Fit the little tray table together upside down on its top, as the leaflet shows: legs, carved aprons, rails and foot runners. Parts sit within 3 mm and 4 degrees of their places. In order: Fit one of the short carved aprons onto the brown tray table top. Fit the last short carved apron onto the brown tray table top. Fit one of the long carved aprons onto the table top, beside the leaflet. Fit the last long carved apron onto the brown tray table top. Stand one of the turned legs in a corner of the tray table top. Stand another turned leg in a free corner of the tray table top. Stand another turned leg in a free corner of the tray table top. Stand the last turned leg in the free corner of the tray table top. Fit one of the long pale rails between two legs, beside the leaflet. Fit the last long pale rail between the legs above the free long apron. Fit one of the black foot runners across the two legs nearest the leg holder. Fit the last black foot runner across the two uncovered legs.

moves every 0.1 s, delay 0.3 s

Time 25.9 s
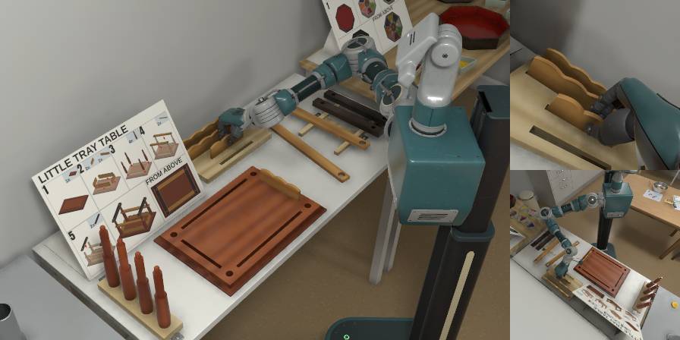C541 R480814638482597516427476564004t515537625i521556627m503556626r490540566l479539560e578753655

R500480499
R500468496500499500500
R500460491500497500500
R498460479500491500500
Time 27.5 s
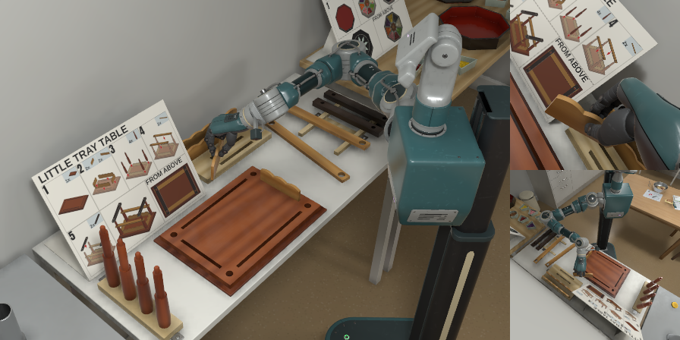C541 R475794597478597503403478513004t514537625i521556626m504556626r490540566l479539560e568754652

R496500454499481500500
R496499454500481500500
R495499453500480500500
R495499453500480499500e473504482
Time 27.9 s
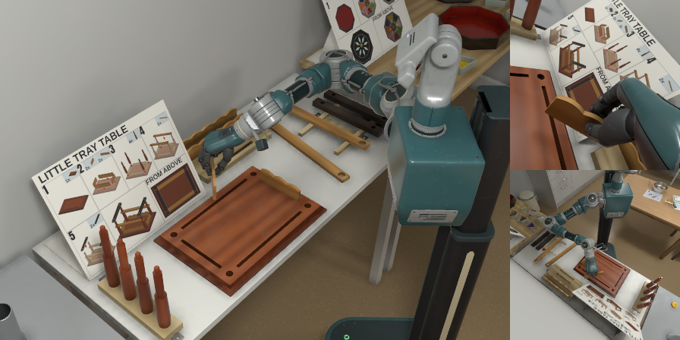C541 R472794578479598497403479485004t514537625i521556626m504556626r490540566l479539560e559759647

R495499453500481499500e473503481
R496499453500481500500e474504479
R496500453500481500500e474504477
R496499457500482500500
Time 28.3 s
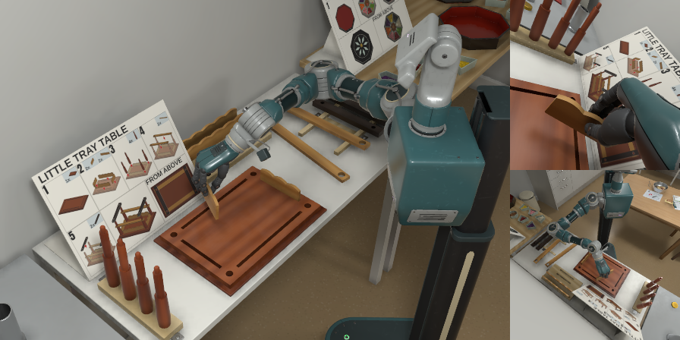C541 R470794559481598492411480459004t514537625i521556626m504556626r490540566l479539560e548763640

R496500461500484500500
R497507468500487500500
R499515475499490500500
R500517486
